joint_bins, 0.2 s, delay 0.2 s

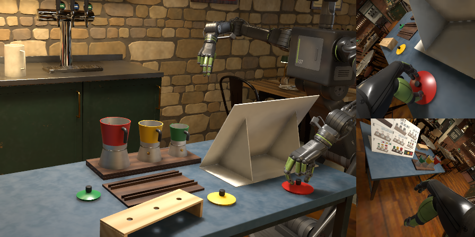R joints 109 68 -107 108 105 -53 -14, 470 -250 252, 0 0 -100, 64 77 0, 85, tips 15 -3 124, 24 96 125, 6 97 125, -10 40 66, -21 39 59. L joints 50 56 -50 46 93 -47 -37, 563 538 35, -1 0 -100, -98 18 1, 39, tips 15 -20 124, 24 -74 125, 7 -74 125, -10 -40 66, -21 -39 60. Torso joints 473. Base. Camera 1521 1553 567, -43 -86 -26, -90 43 6

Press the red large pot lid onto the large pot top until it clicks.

128 128 128 128 128 128 128 227 128 128 128 128 128 128 128 128 128 128 128 128 128 128 128 128 128 128 127 129 127 126 27 128 127 128 128 130 128 128 130 128 128 128 128 128 128 128 128 128 128 128
